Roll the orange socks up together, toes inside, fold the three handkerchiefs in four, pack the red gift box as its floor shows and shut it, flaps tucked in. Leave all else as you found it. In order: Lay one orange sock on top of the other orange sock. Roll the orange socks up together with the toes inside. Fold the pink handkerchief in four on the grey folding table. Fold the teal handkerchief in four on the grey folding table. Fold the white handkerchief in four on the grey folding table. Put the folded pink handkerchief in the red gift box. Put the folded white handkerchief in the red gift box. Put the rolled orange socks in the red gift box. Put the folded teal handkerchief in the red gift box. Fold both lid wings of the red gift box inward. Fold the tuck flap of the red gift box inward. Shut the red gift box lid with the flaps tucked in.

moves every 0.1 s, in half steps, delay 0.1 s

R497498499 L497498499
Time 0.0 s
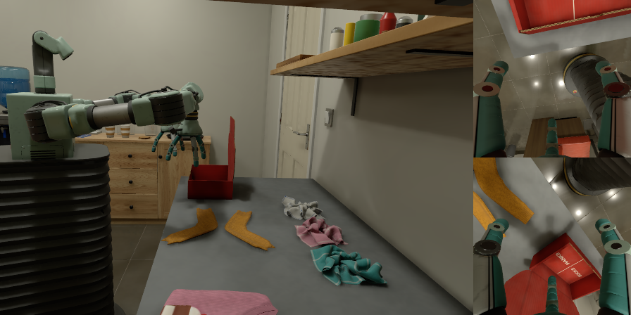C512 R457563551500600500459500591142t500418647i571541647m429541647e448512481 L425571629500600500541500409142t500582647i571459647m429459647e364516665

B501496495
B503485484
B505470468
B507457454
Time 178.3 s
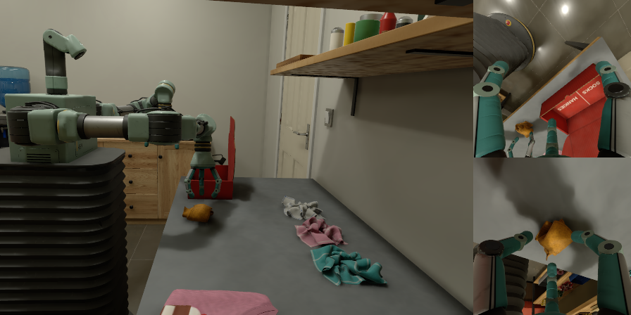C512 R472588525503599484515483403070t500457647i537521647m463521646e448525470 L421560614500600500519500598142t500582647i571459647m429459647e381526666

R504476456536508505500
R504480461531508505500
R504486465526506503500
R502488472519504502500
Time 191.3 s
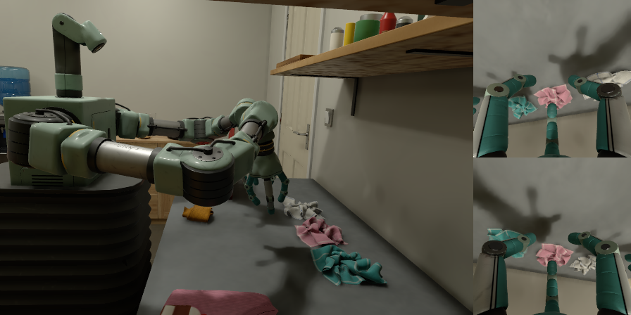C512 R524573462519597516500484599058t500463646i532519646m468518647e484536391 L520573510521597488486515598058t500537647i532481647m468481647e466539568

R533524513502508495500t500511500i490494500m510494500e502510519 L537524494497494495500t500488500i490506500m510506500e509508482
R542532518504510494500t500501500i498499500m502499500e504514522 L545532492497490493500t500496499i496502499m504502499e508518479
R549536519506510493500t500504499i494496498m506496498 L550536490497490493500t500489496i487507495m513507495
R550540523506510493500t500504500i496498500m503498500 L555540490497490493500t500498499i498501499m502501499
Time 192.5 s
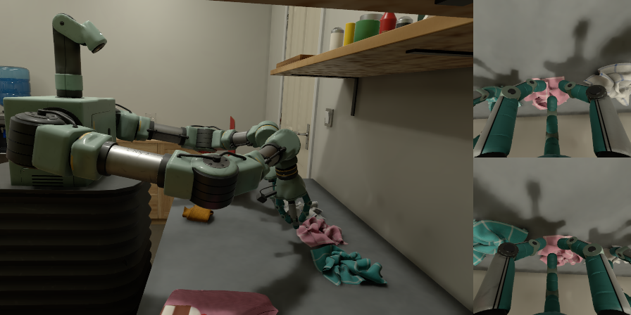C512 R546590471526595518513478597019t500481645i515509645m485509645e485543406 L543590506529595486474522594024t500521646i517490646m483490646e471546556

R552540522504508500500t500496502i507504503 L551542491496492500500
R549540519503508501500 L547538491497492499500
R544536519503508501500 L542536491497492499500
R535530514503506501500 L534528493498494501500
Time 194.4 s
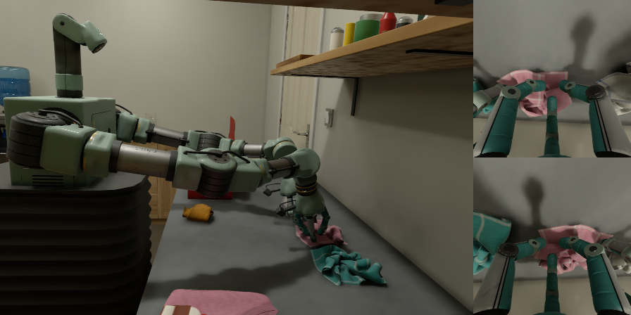C512 R560602476526595519521476595025t500480646i518511646m482510647e485544428 L557601504529595485466525591025t500521647i517490646m483490646e475549540

hold
L496496500
L496498500
R495498498
R493500499 L495502498
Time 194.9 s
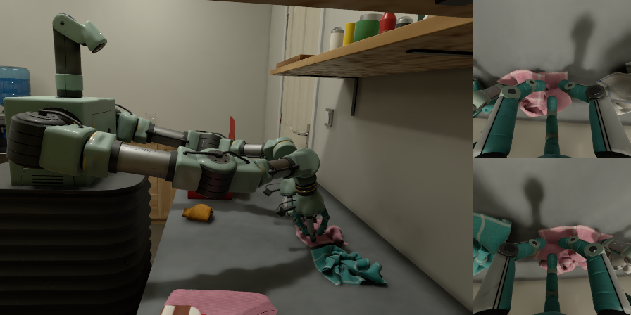C512 R560602476526595519521476595025t500480646i518511646m482510647e485544428 L557601504529595485466525591025t500521647i517490646m483490646e475549540

R491504500502500499500 L493504499
R490506502 L493506499
R489508501 L494508501
R490506502 L494508501e501500493
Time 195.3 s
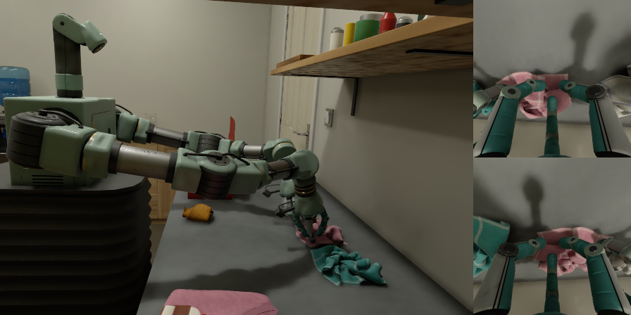C512 R560602477526595519521475595025t500480646i518511646m482510647e485545427 L557602504529595485466525591025t500521647i517490646m483490646e474550541

R489506501 L494508501500498500500e502494495
R491504500 L493506499
R491504500
L495502498
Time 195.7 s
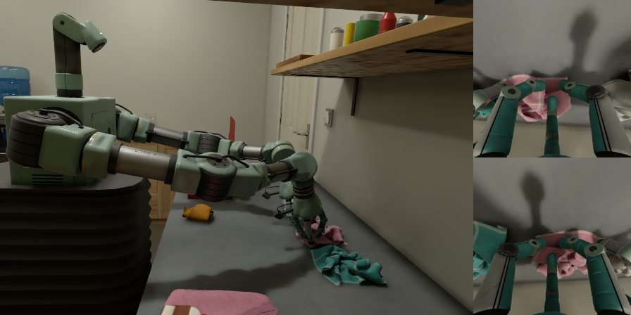C512 R559604477526595519521475595025t500480646i518511646m482510647e484546426 L556604504529595485466525591025t500521647i517490646m483490646e474549541

R493500499
hold
hold
hold
hold
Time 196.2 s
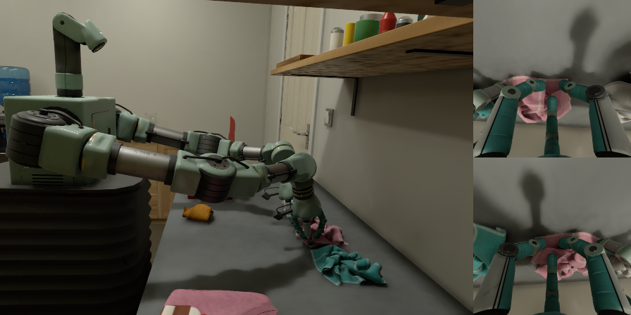C512 R559605477526595519521475595025t500480646i518511646m482510647e484547426 L556605504529595485466525590025t500521647i517490646m483490646e474550541

R496498500
L497498499
R496500500
L497500499
R496502497 L497500499
hold
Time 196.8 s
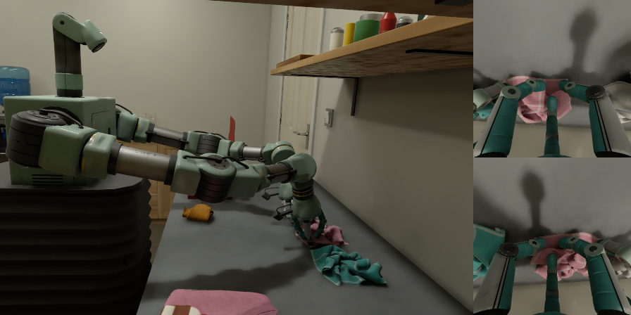C512 R559605478526595519521475595025t500480646i518511646m482510647e484547427 L556605504529595485466525590024t500521647i517490646m483490646e474550541

R497500499
Rt500499501
hold
hold
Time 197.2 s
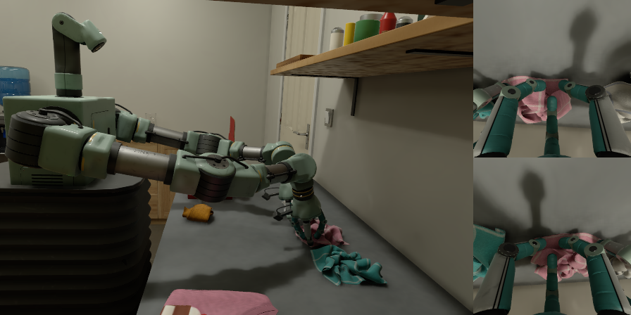C512 R559605477526595519521475595025t500480646i518511646m482510647e484547427 L556605504529595485466525591024t500521647i517490646m483490646e474550541

hold
R493500499 L495500498
R490500498t500498501 L492500497501500502500
R483500497500500500500 L486500498
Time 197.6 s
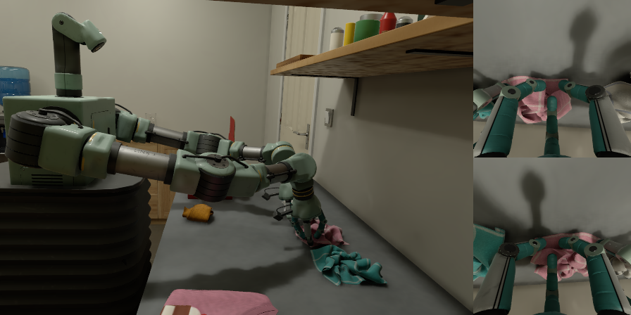C512 R559605478526595519521475595025t500480646i518511646m482510647e484547427 L556605504529595485466525591024t500521647i517490646m483490646e474550541

R476502496499500503500 L477500498502500504500
R471502494495502504500 L471502498503500505500
R465504492496502506500t500497502 L467502500503498507500
R463506491494502507500t500496502 L465504501504498509500
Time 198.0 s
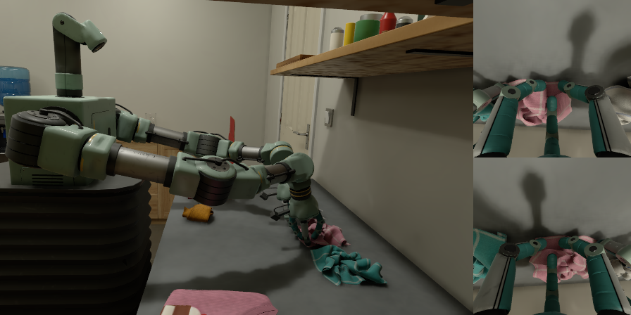C512 R557605477526595518521476595024t500481646i518511646m482510647e484548424 L554605503527595486465524591023t500519646i517490646m483490646e474550542

R464506488495502509500 L465504501504496509500
R464508488494504510500t500495502 L463506502505496511500
R464508488494504511500t500494502 L463506502505496511500t500504502
R461508487494504511500t500493502 L462506504505496511500t500505502
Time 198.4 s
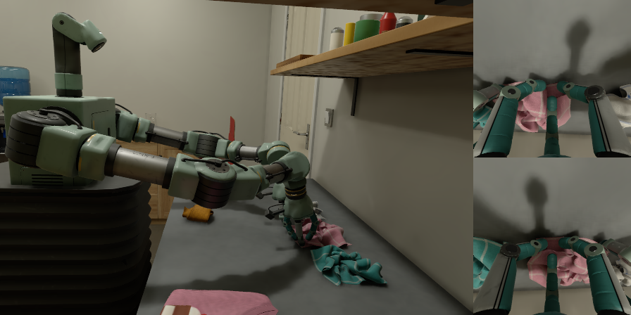C512 R551606476522596515523480595023t500483646i518511646m482510647e484548421 L549606504523597489463519591022t500517645i517490646m483490646e473550545

R462508485493504512500t500492503 L462506504506496513500
R462508485493506512500t500491503 L463506506504496514500t500507503
R463508482493506512500t500490504 L463506506504496514500t500508503
R463508482493506514500t500489504 L462506509505494515500t500509503
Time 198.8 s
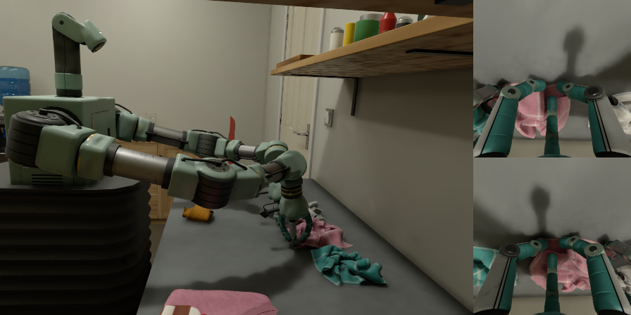C512 R547606474518598511526484595023t500483645i518511646m482510647e485548419 L544606504518598492461515591022t500517645i517490646m483490646e473549546

R464508479492506515500t500489504 L462506509505494515500
R464508479492508515500t500488504 L463506511508494516500t500510504
R466508479492508515500t500488504 L464506513508492516500t500510504
R467506478492508515500t500488504 L466506512508492516500t500510504
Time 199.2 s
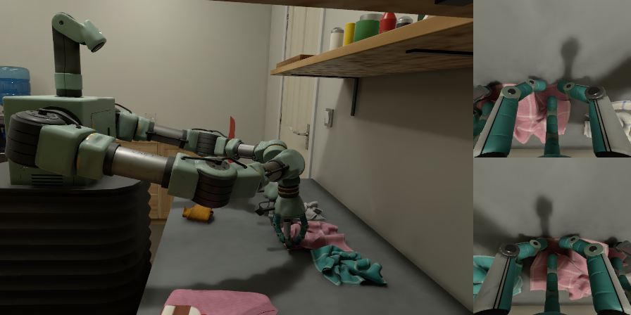C512 R542606472511599507529490595023t500482646i518511646m482510647e485547418 L539606506511599495457510590023t500518645i517490646m483490646e473548547

R469506477492508515500t500488504 L468504511505492515500t500510504
R473504480493506514500t500488504 L472504511505494515500
R478504482494506511500 L476504509503494512500t500510503
R482502486495504509500 L481502507502496510500
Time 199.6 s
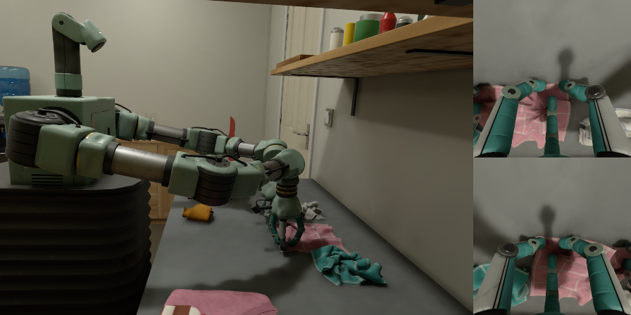C512 R537606469504600502534497594026t500478647i518511646m482510647e485546417 L534606508503600499453502588024t500520647i517490646m483490646e473546547

hold
hold
Rt500494502 Lt500506502
Rt500495502 Lt500505502
